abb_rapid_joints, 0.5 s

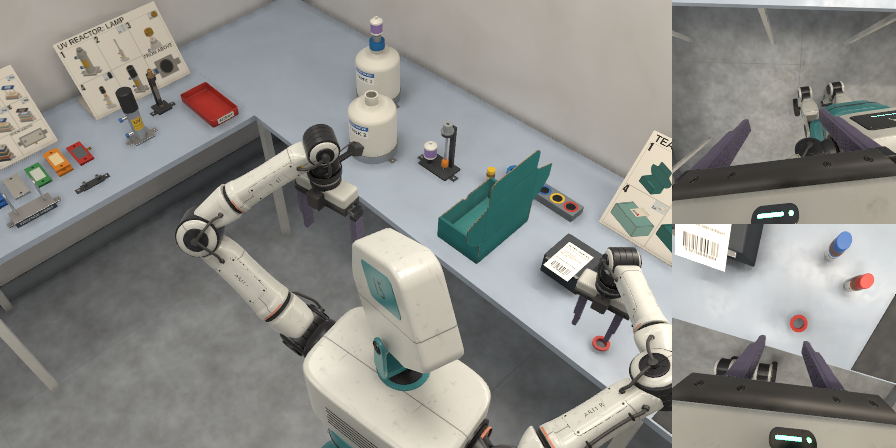R joints 116 29 -122 74 -62 79 -144, 555 -212 94, -1 0 -100, 0 -100 0, 68. L joints 16 136 33 103 -27 115 -144, 222 299 403, 0 0 -100, 0 -100 0, 128. Torso joints 246. Base. Camera -386 -323 1413, 47 47 -75, 64 -76 -8
T_ROB_R: MoveAbsJ [115.6,28.5,-122.5,74.1,-62.4,79.0,-143.7], vmax, fine, tool0;
T_ROB_R: g_MoveTo 68.0;
T_ROB_L: MoveAbsJ [15.7,136.1,33.1,102.5,-27.1,115.1,-143.7], vmax, fine, tool0;
T_ROB_L: g_MoveTo 128.0;
Set_torso [246.0];
Set_base [0.0,0.0,0.0];

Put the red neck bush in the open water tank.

T_ROB_R: MoveAbsJ [109.5,28.2,-122.7,65.5,-64.3,77.3,-150.6], vmax, fine, tool0;
T_ROB_L: MoveAbsJ [15.7,136.0,33.1,102.8,-27.1,115.0,-143.7], vmax, fine, tool0;
Set_torso [247.2];
